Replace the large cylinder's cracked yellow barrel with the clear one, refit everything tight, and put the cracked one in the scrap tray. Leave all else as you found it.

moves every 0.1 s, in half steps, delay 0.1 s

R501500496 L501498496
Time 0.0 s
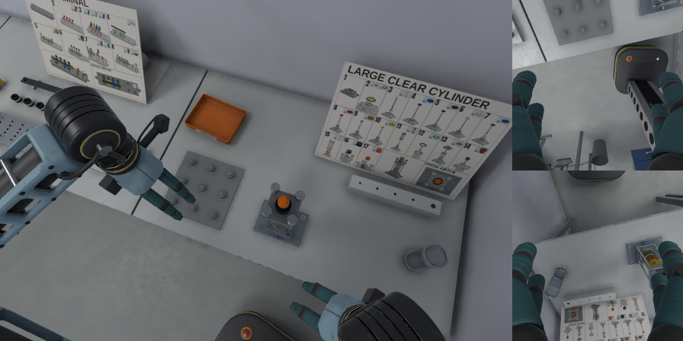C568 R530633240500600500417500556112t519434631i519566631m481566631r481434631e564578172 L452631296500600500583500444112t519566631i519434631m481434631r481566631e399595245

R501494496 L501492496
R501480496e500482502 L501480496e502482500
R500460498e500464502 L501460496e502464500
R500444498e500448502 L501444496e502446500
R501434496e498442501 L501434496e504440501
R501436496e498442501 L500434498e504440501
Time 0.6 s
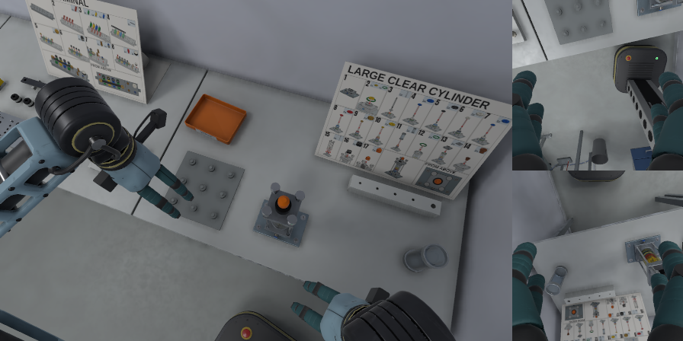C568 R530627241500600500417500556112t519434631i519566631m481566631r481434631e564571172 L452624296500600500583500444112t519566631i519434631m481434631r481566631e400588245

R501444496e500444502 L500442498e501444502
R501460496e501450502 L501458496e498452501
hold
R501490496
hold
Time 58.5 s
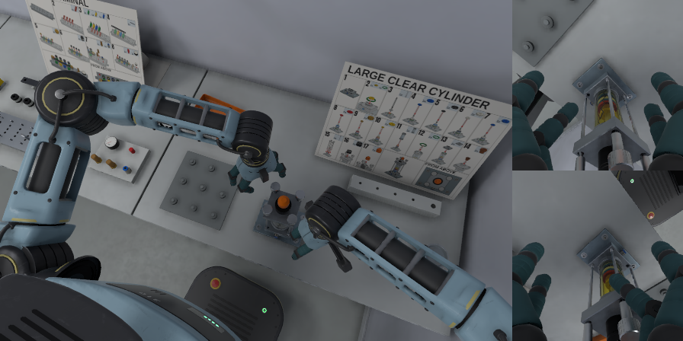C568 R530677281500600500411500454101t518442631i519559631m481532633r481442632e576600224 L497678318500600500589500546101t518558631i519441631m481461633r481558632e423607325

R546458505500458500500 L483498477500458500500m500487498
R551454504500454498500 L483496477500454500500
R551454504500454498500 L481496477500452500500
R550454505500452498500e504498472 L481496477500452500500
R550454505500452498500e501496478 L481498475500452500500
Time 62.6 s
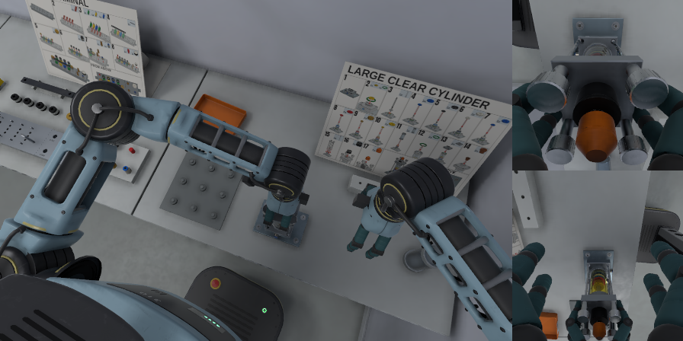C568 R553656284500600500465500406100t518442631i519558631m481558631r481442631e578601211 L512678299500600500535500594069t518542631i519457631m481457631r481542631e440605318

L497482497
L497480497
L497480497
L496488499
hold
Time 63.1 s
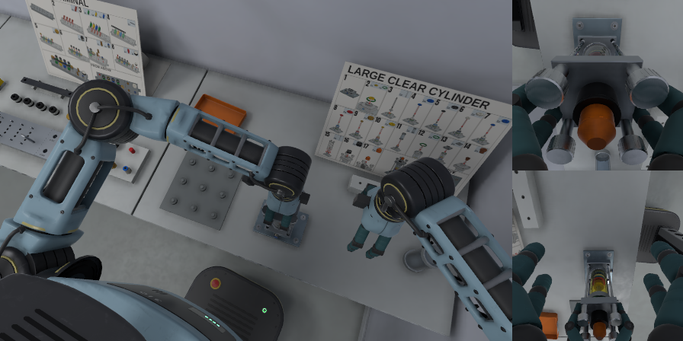C568 R553656284500600500465500406100t518442631i519558631m481558631r481442631e578601211 L512676299500600500535500594069t518542631i519457631m481457631r481542631e440603318

L498492500
hold
hold
hold
hold
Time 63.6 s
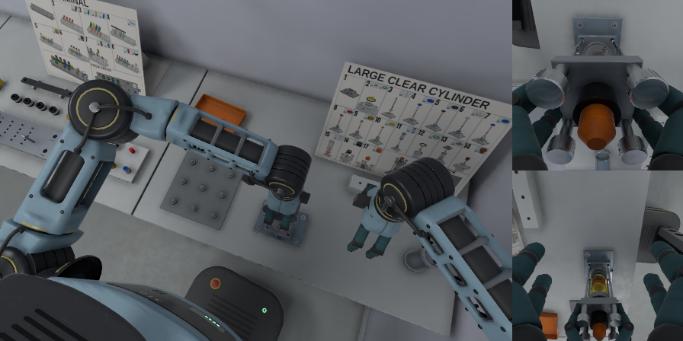C568 R553656284500600500465500406100t518442631i519558631m481558631r481442631e578601211 L512676299500600500535500594069t518542631i519457631m481457631r481542631e440604318

hold
hold
L496490499
L496472499
L496450499
L497426497
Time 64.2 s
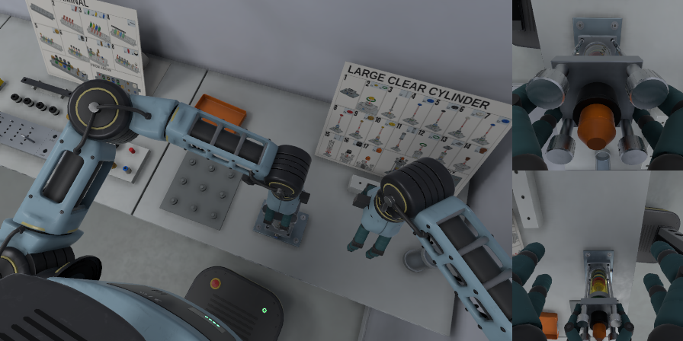C568 R553656284500600500465500406100t518442631i519558631m481558631r481442631e578601211 L512676299500600500535500594069t518542631i519457631m481457631r481542631e440603318

L497404497
L497396497
L497394497
L497398497
L497398497
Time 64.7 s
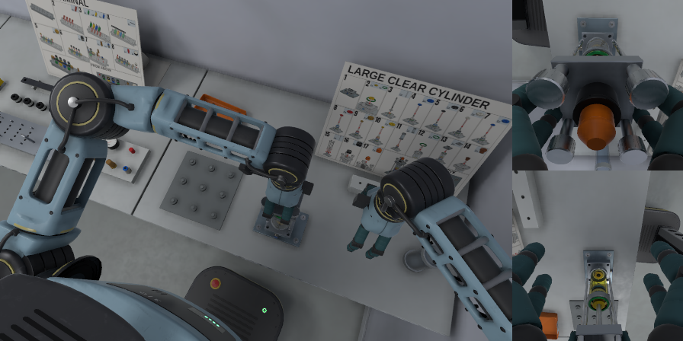C568 R553656284500600500465500406100t518442631i519558631m481558631r481442631e578601211 L512657299500600500535500594069t518542631i519457631m481457631r481542631e437595316

L496398499
L494400499
L487404501
R494500499 L474416504
R485508503 L447440516i500549484m500549484
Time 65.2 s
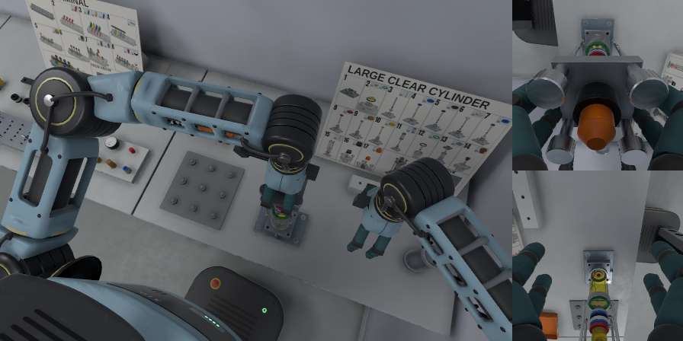C568 R553656284500600500465500406100t518442631i519558631m481558631r481442631e578601211 L512640299500600500535500594069t518542631i519457631m481457631r481542631e436590313

R469520509 L420466527
R447538516 L399488536
R429554524 L388498540
R416564528 L386502541
R411570529e479494579 L386502541e393512520
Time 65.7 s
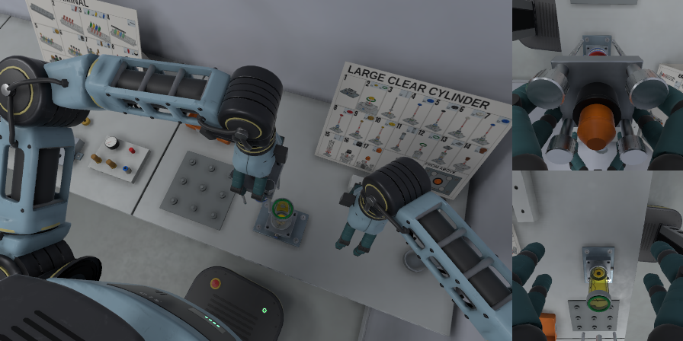C568 R547662286500600500465500406100t518442631i519558631m481558631r481442631e578600216 L498634305501600500535500594069t518542631i519457631m481457631r481542631e422588317

R411572529e474496584 L386502539e392514512
R414568527 L386502539e392518506
R427556524 L386502539e393526502
R445542516 L391502538e398530497
R467524509 L404502533e414528492
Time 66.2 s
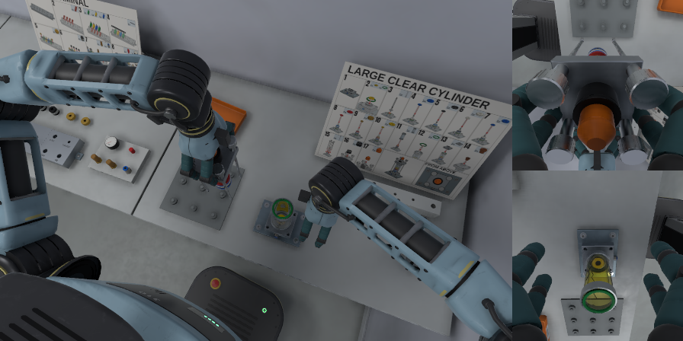C568 R530676292501600499465500406100t518442631i519558631m481558631r481442631e573600232 L475635313501600500535500594069t518542631i519457631m481457631r481542631e399592320

L425500524e432524490
L452498511e461514493
Le482508498
hold
L499494498
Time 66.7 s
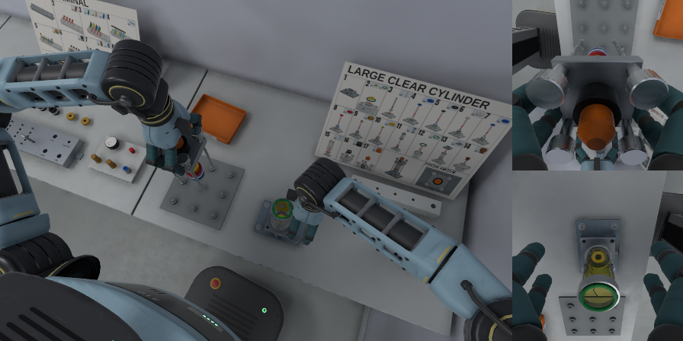C568 R526679294500600500465500406100t518442631i519558631m481558631r481442631e571600236 L461636319501600500535500594069t518542631i519457631m481457631r481542631e386596319

hold
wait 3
R501498496
L501492496
hold
hold
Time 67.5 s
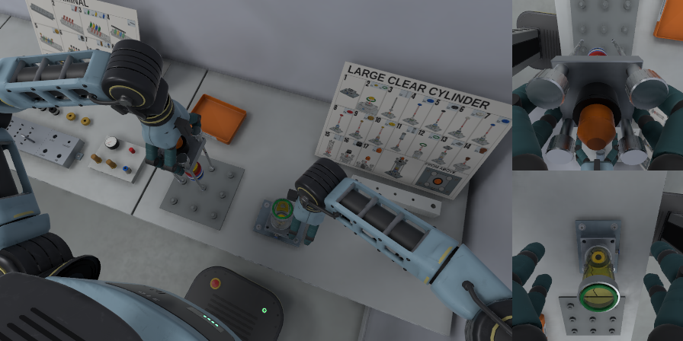C568 R526679294500600500465500406100t518442631i519558631m481558631r481442631e571600236 L461636319500600500535500594069t518542631i519457631m481457631r481542631e386597319

L499492496
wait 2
R483504502t500512500i500488500m500488500r500511500
R463510510
R440518519t500510500i500489500m500489500r500511500
R429522524t500504500i500496500m500496500r500503500
R435520522i500497500m500498500r500503500
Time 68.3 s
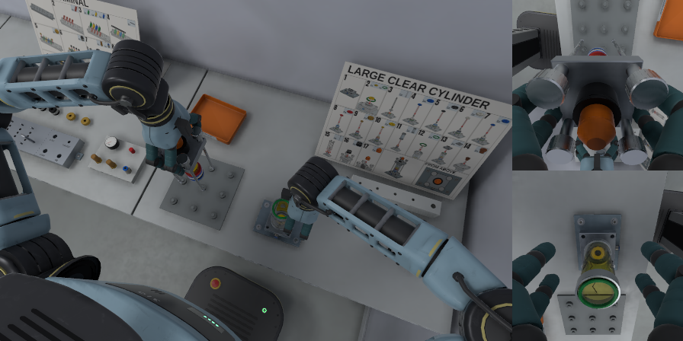C568 R522680295500600500465500406078t518453631i519548631m481547631r481452632e569600240 L461636319500600500535500594069t518542631i519457631m481457631r481542631e386597319

R449516515t500505500i500494500m500494500r500505500
R470508507t500501500i500498500m500499500r500502500
Rt500504500i500493500m500493500r500506500
Rt500498500i500502500m500502500r500499500
Ri500502500
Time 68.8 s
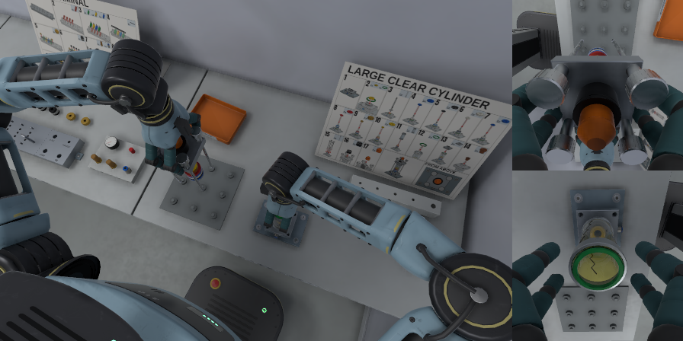C568 R512683299500600500465500406070t518457631i519543631m481543631r481456632e563601248 L460636319500600500535500594069t518542631i519457631m481457631r481542631e386597319

hold
hold
Rt500512500i500489500m500489500r500510500
Rt500512500
Rt500511500i500489500m500489500r500510500
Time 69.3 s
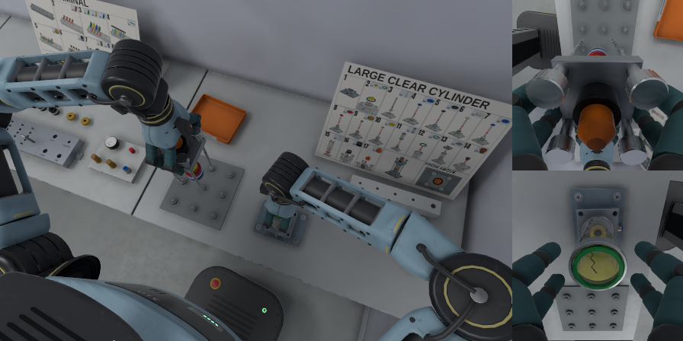C568 R512683299500600500465500406058t518464631i519538632m481538632r481461632e563601248 L460636319500600500535500594069t518542631i519457631m481457631r481542631e385597319

Rt500510500i500488500m500488500r500511500
Rt500505500i500495500m500495500r500510500
Rt500505500i500494500m500495500r500506500
Rt500504499i500495499m500495499r500504499
Rt500510497i500484496m500485496r500513496
Rt500516495i500475492m500475492r500522493
Rt500517495i500473491m500473491r500525492
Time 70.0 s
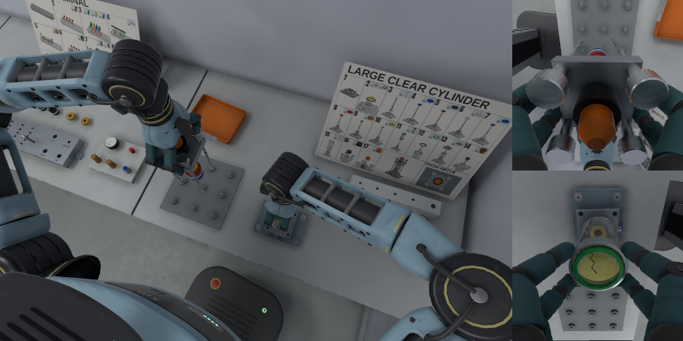C568 R512683299500600500465500406041t519472631i519529631m481530631r481471631e563601248 L460636319500600500535500594069t518542631i519457631m481457631r481542631e385597319

R499486496
R499466496
R497448505
R494438519
R487444548
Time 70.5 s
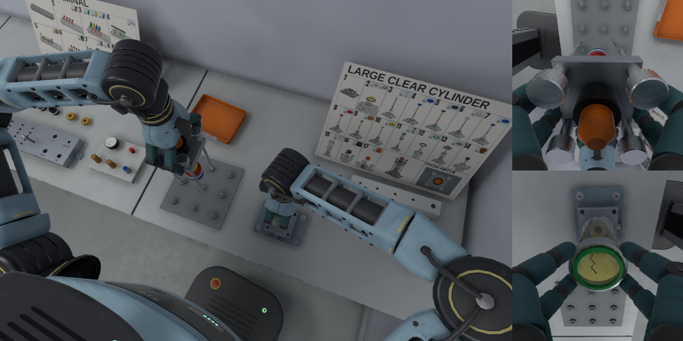C568 R512677300500600500465500406040t519472631i519529631m481529631r481472631e563599248 L460636319500600500535500594069t518542631i519457631m481457631r481542631e385597319

R475462582
R466480611
R460494628
R459500630
R460504626
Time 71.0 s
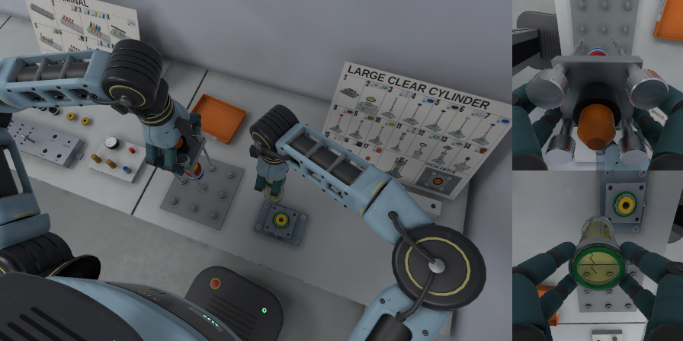C568 R506672319500600499465499406040t519472631i519529631m481529631r481472631e554601257 L460636319500600500535500594069t518542631i519457631m481457631r481542631e386597319

R468514601
R477532571
R487548536
R496558516
R500560502
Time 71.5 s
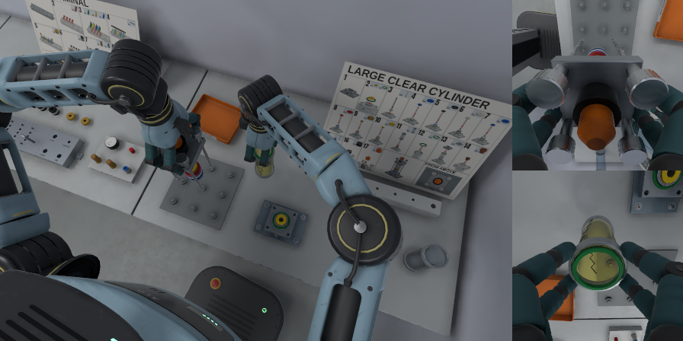C568 R501679336500600499465499406040t519472631i519529631m481529631r481472631e537611270 L460636319500600500535500594069t518542631i519457631m481457631r481542631e386596319

R502560499
R501552496
R499540496
R499530496
R501524494
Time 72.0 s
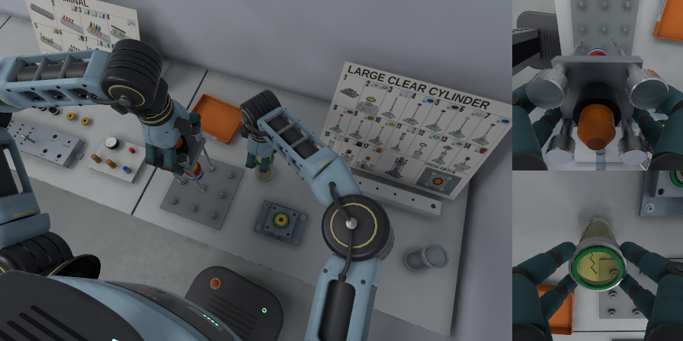C568 R501690337500600500465500406040t519472631i519529631m481529631r481472631e536616271 L460636319500600500535500594069t518542631i519457631m481457631r481542631e385597319

R501516494
hold
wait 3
Rt499515496i501476492m501476493r501522493
Rt500507498i500488497m500488497r500511497
Rt500499500i500501500m500501500r500499500
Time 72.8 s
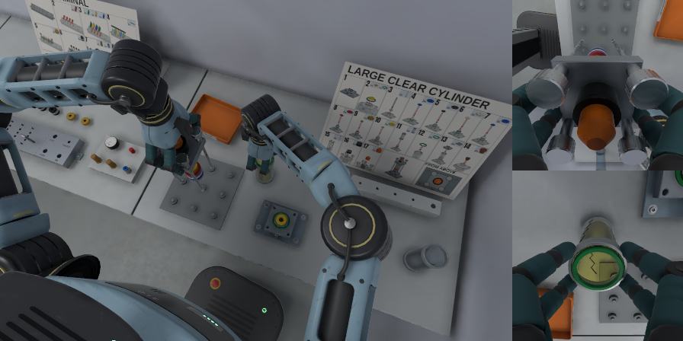C568 R501692337500600500465500406042t519471630i519529631m481530631r481470631e536617271 L460636319500600500535500594069t518542631i519457631m481457631r481542631e386597319

R501498496t500498500i500502500m500502500r500498500
R501494496t500496500i500504500m500504500r500496500
R501478496t500489500i500511500m500511500r500489500
R501458496t500474499i500526499m500526499r500474499
R511432490t499474500i500526500m500526500r500474500e508460492
R523418481t499483500i500518500m500518500r500482500
R554430463
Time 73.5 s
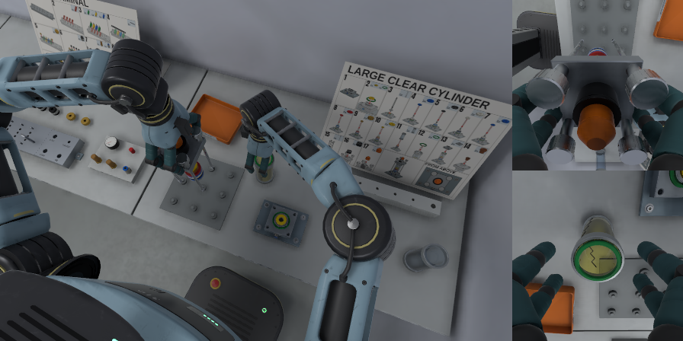C568 R501687336500600500465500406086t519448631i519550631m481551631r481450631e537614270 L460636319500600500535500594069t518542631i519457631m481457631r481542631e385597319

R581454445m500502500
R605480430
R615494422
R619500419
R619502419
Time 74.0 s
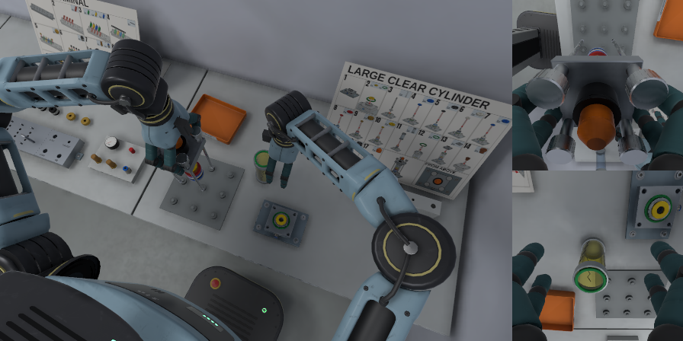C568 R516678327500600501465501406100t518442631i519558631m481558631r481442631e552605260 L460636319501600500535500594069t518542631i519457631m481457631r481542631e386597319

R619502419
R619504419
R619504419
R619504419e557504406
R619504419
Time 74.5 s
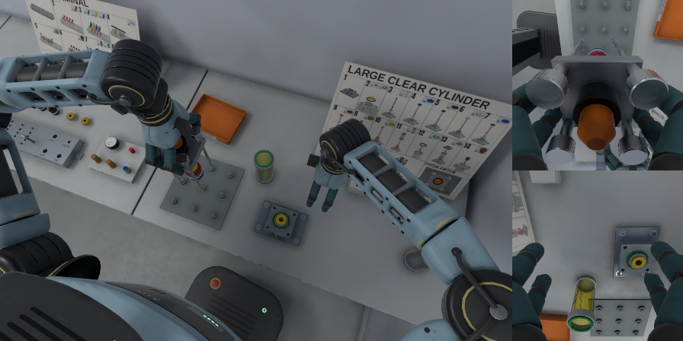C568 R540678311500600501465501406101t518442631i519558631m481558631r481442631e570605242 L460636319501600500535500594069t518542631i519457631m481457631r481542631e385597319

R619504419
R619504419
R619504419
R619504419
R618504418
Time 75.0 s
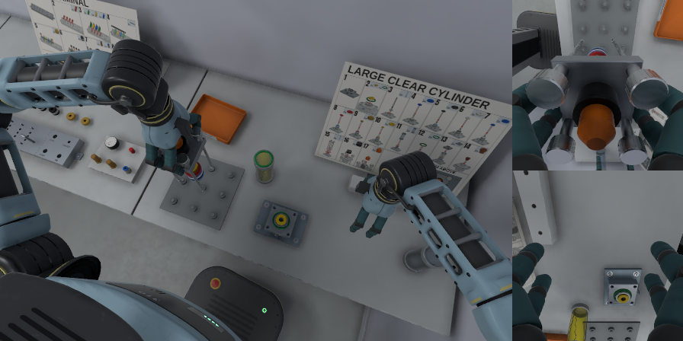C568 R564679296499600501465501406101t518442631i519558631m481558631r481442631e579607221 L461636319500600500535500594069t518542631i519457631m481457631r481542631e385597319

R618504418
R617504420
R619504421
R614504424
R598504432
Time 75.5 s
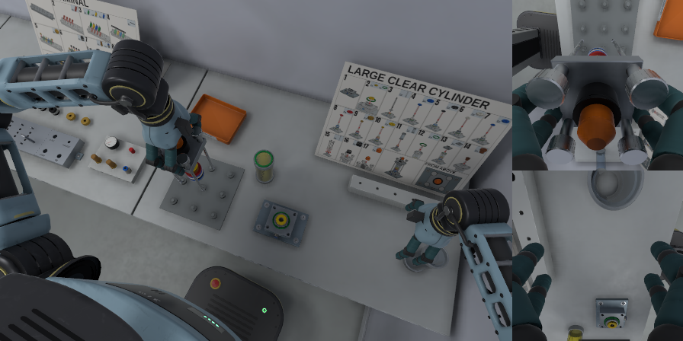C568 R588680281499600501465501406101t518442631i519558631m481558631r481442631e582613204 L461636319500600500535500594069t518542631i519457631m481457631r481542631e385597319

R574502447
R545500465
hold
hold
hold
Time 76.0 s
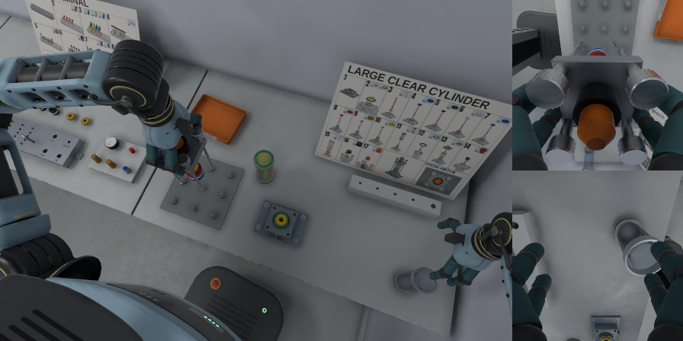C568 R602680271499600501465500406101t518442631i519558631m481558631r481442631e581617197 L461636318500600500535500594069t518542631i519457631m481457631r481542631e386597319

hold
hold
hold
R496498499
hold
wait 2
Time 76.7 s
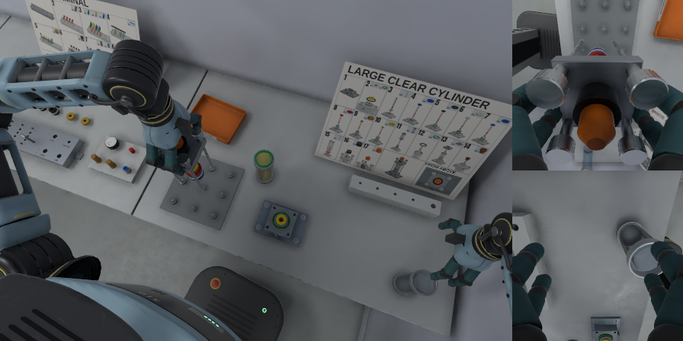C568 R602680271500600500465500406101t518442631i519558631m481558631r481442631e581617197 L461636319500600500535500594069t518542631i519457631m481457631r481542631e386597319

hold
R488498483t500506500i500490500m500490500r500510500
R475498465
R458498443t500506500i500495500m500495500r500505500
R447498428t500506500i500496500m500496500r500504500
R447498428t500504500i500496500m500496500r500503500
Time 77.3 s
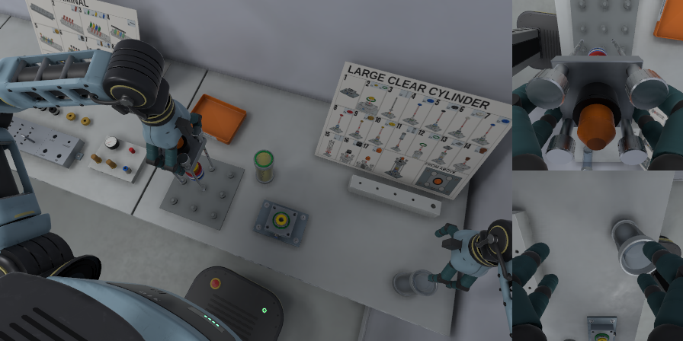C568 R600680267500600500465501406087t518447631i519550631m481550631r481449631e581618192 L461636319500600500535500594069t518542631i519457631m481457631r481542631e386597319

R455498438t500509501i500486501m500486501r500513501
R472498461t500504500i500496500m500495500r500504500
R484500480t500499500i500502500m500502500r500499500
Rt500497500i500506499r500495499
hold
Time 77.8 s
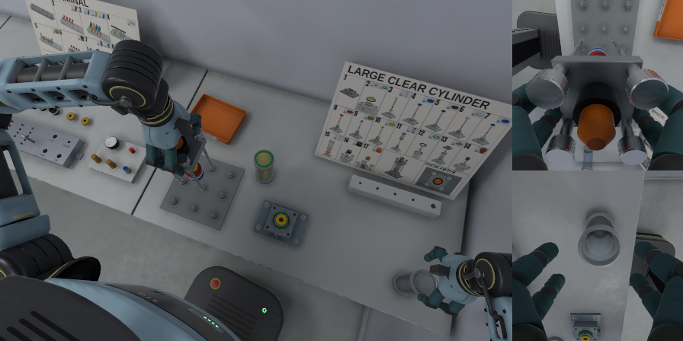C568 R592680257500600501465501406073t518454631i519544632m481543632r481456632e577624181 L461636318500600500535500594069t518542631i519457631m481457631r481542631e386597319

hold
hold
R499514498t500502500i500496500m500497500r500504500
R500530498t500508500i500487500m500488500r500512500
R500544498t500503500i500495500m500496500r500505500
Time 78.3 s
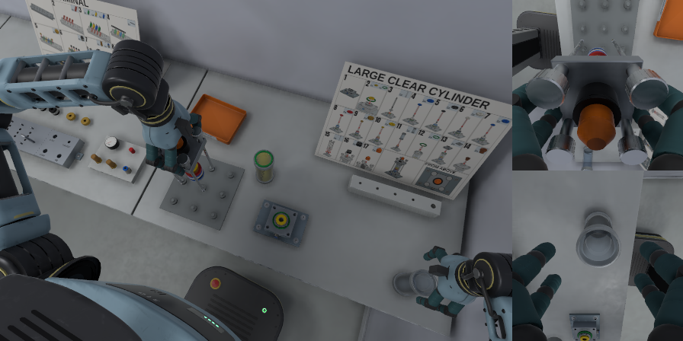C568 R592681257500600500465500406077t518453631i519546631m481546631r481454631e577624181 L461636318500600500535500594069t518542631i519457631m481457631r481542631e386597319

R500548498t500510499i500485499m500486499r500515499
R499546498t500498500i500505500m500504500r500496500
R497540497i500506500
R497526497m500508500
hold
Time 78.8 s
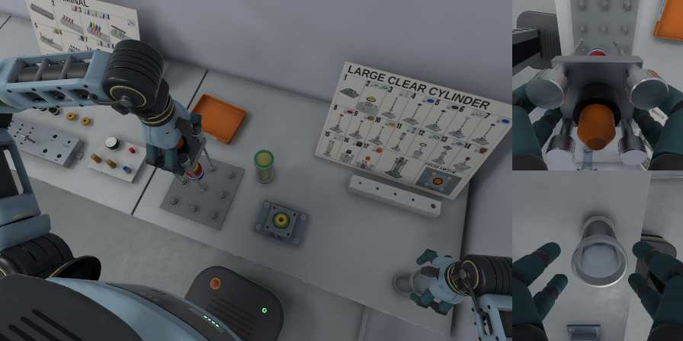C568 R592691257500600500465500406071t518456631i519543631m481543632r481457631e578625182 L461636319500600500535500594069t518542631i519457631m481457631r481542631e386597319

hold
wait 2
R499498498t500511500i500488500m500489500r500512500
hold
Rt500511500i500488500m500489500r500512500
Rt500511500i500488500m500488500r500511500
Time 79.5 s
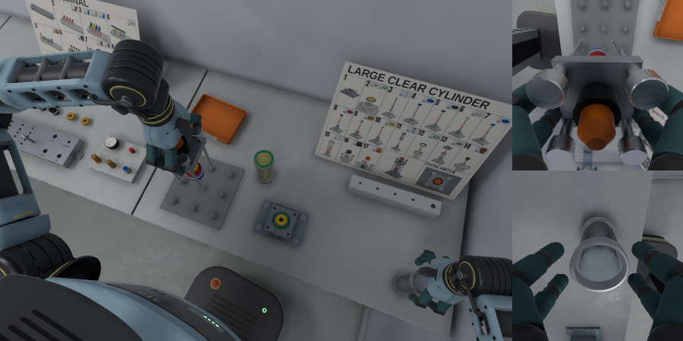C568 R592692257500600500465500406058t518463632i519538631m481538632r481463631e578625182 L461636319500600500535500594069t518542631i519457631m481457631r481542631e386597319

Rt500503499i500495499m500495499r500505499
Rt500507498i500488498m500488498r500512498
Rt500512496i500480494m500480494r500520494
Rt500515496i500476493m500477493r500524493
R499486498
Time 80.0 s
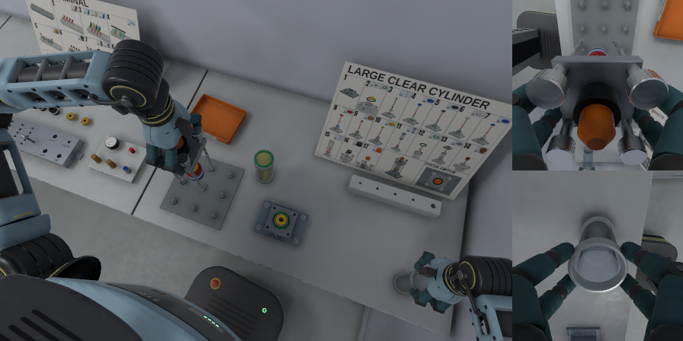C568 R592692257500600500465500406041t519471630i519529631m481529631r481471631e578625182 L461636319500600500535500594069t518542631i519457631m481457631r481542631e386597319

R497466497r500523493
R499444498
R497426497
R494416501
R482416506
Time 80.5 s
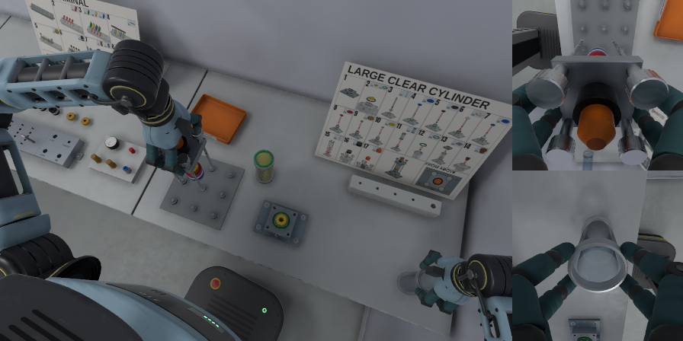C568 R592683257500600500465500406041t519472630i519529631m481529631r481471631e577624181 L461636318500600500535500594069t518542631i519457631m481457631r481542631e386597319

R461430520
R428454537
R400476551
R382490559e516464563
R372496563e516458580
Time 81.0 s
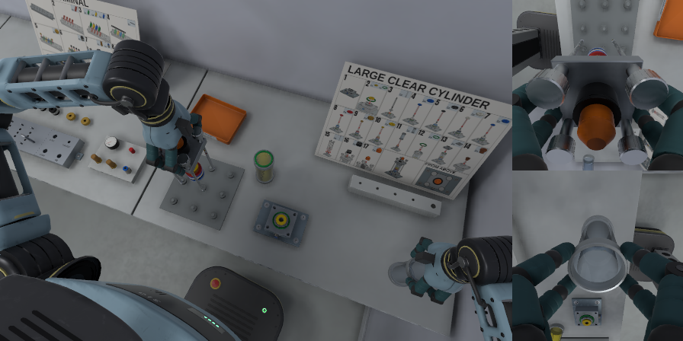C568 R581673263500600500465500406041t519472630i519529631m481529631r481471631e579621185 L461636318500600500535500594069t518542631i519457631m481457631r481542631e386597319

R370496564e514454591
R370498564e507450600
R370498566
R370498564
R368498566
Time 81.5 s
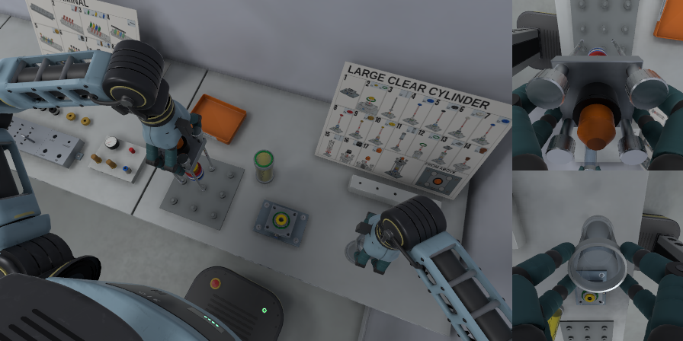C568 R555673276501600499465500406041t519472630i519529631m481529631r481471631e581612202 L461636319500600500535500594069t518542631i519457631m481457631r481542631e386597319

R368498564
R368498566
R370498564e454470627
R370498566e442474626
R379504560e438482615
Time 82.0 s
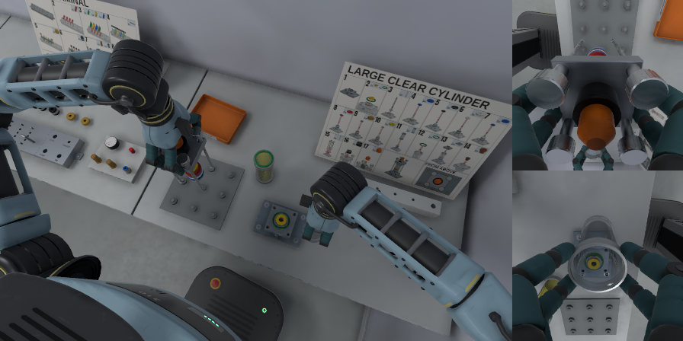C568 R530672290501600499465500406041t519472630i519529631m481529631r481471631e576605228 L461636319500600500535500594069t518542631i519457631m481457631r481542631e386597319

R396516552e442496597
R422530535e457508572
R455542518e473516545
R480546506
R496540501
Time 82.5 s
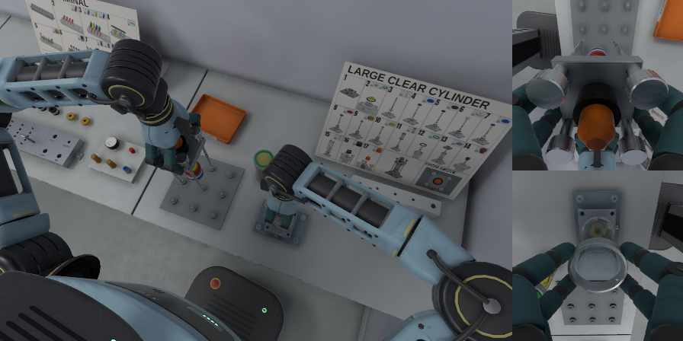C568 R512677299501600499465500406041t519472630i519529631m481529631r481471631e566603247 L460637319500600500535500594069t518542631i519457631m481457631r481542631e386597319

R500530498 L501492494
R500524498
R499516496
R499510496
hold
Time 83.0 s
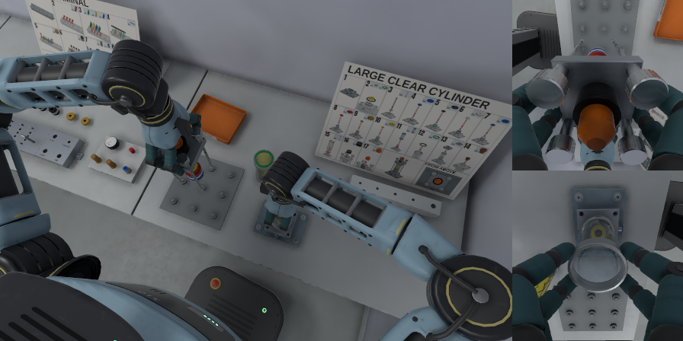C568 R512684299500600500465500406041t519472630i519529631m481529631r481471631e565606248 L460636319500600500535500594069t518542631i519457631m481457631r481542631e386597319

hold
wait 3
R501498496
R503498497
hold
hold
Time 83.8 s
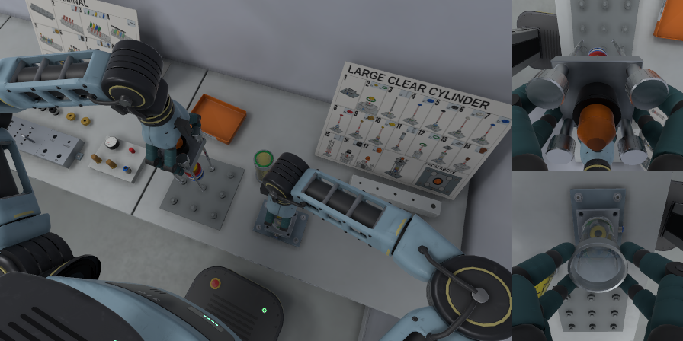C568 R512684299500600500465500406041t519472630i519529631m481529631r481471631e565607248 L460636319500600500535500594069t518542631i519457631m481457631r481542631e386597319

hold
Rt500512497i501478493m501479494r501522493
Rt500506500i501486497m501487498r501515497
Rt500493503i500503503m500504503r500496503
Rt500475504i500521504m500521504r500477504
Rt500465500i500535500m500535500r500469501
Rt500471498m500531498r500468498
Ri500521497m500521497
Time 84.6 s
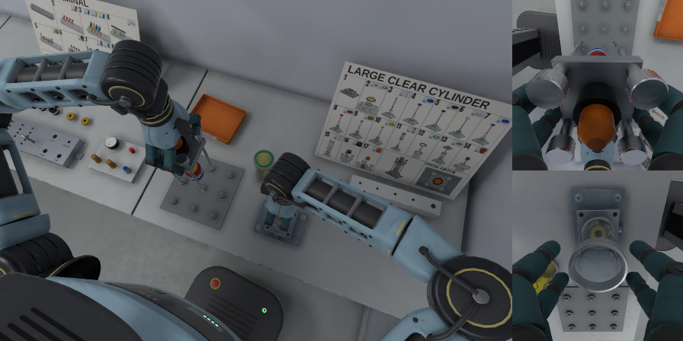C568 R512684299500600500465500406079t519449634i519545634m481545635r481454635e565607248 L460636318500600500535500594069t518542631i519457631m481457631r481542631e386597319

Rm500509498
Ri500504499
R499496496t500505499i500495499m500495499r500504499
R499478496t500512499i500488499m500489499r500511499
R498458500
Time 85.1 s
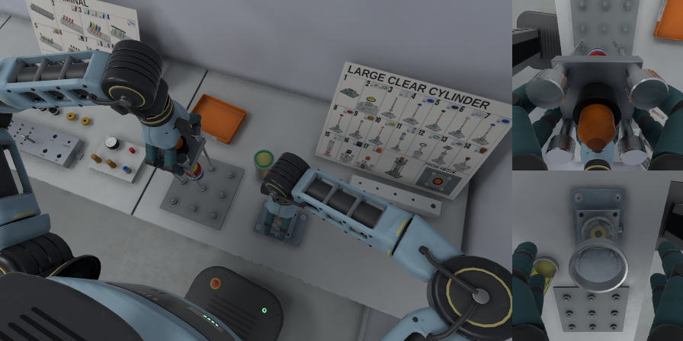C568 R512684299500600500465500406112t519436632i519565631m481564632r481435632e565607248 L460636319500600500535500594069t518542631i519457631m481457631r481542631e386597319

R494450517t500511500i500489500m500489500r500510500
R487454540t500513498i500488500m500488500r500511500
R480472569t500513494i500487495m500488497r500512498
R472488592t500514487i500488490m500489491r500511494
R467500605t500516483i500483482m500485484r500513486
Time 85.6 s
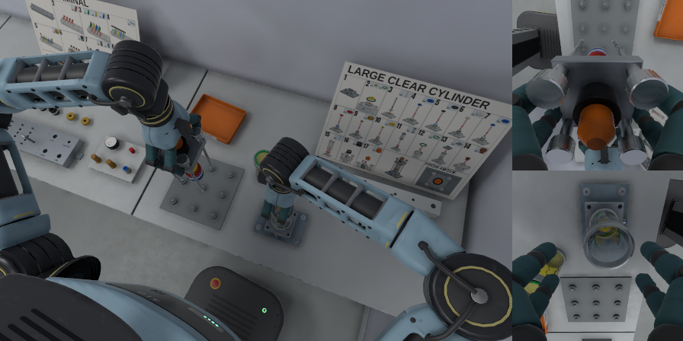C568 R510676306500600500465500406069t519458627i519544629m481545630r481454631e560605253 L461636318500600500535500594069t518542631i519457631m481457631r481542631e386597319

R466506611t500513486i500486484m500485483r500516483
R464506609t500509491i500489488m500487487r500513486
R465510605t500503497i500496495m500491491r500510489
R471522590t500502498i500497497m500497497r500503496
R477538571i500497498m500498498r500502498
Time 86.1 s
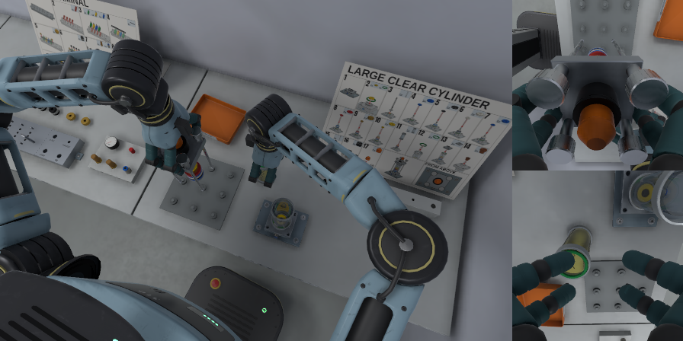C568 R504677327500600499465499406037t519474611i519527612m481527612r481472613e547609265 L460636319500600500535500594069t518542631i519457631m481457631r481542631e386597319

R488552542i500498499m500499499r500502499
R495558519t500505498i500492497m500492496r500509496
R501556506t500501499i500498499m500498499r500502499
R500550498t500504498i500493496m500493497r500506497
R501534496t500498501i500503500m500503501r500497500
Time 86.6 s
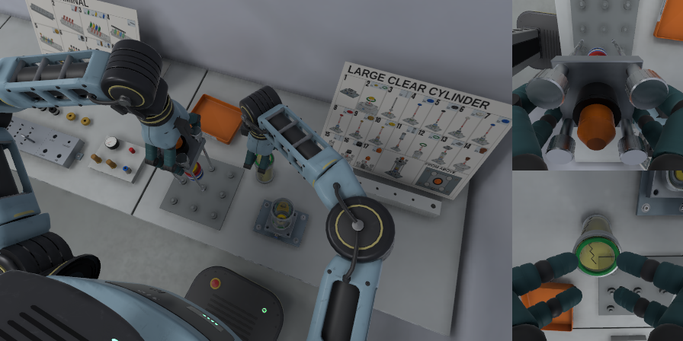C568 R501686337500600499465499406028t519478609i519522609m481521608r481478609e538617270 L460636319500600500535500594069t518542631i519457631m481457631r481542631e386597319

hold
hold
hold
R501498496t500499500
hold
R500500498
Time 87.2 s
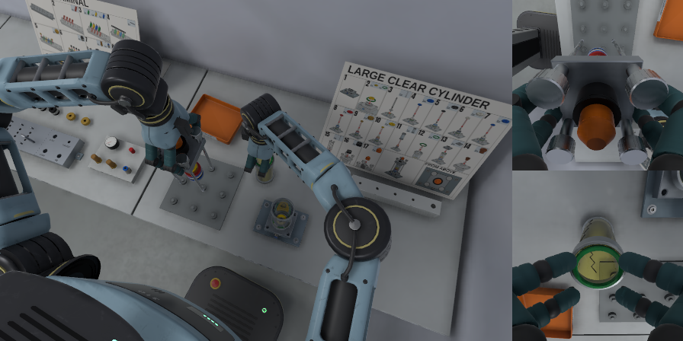C568 R501691337500600500465500406033t519475609i519525609m481524609r481476609e537619271 L460636319500600500535500594069t518542631i519457631m481457631r481542631e386597319

R500504498
R501508496
R501508496
R501508496
R501506496
R501506496
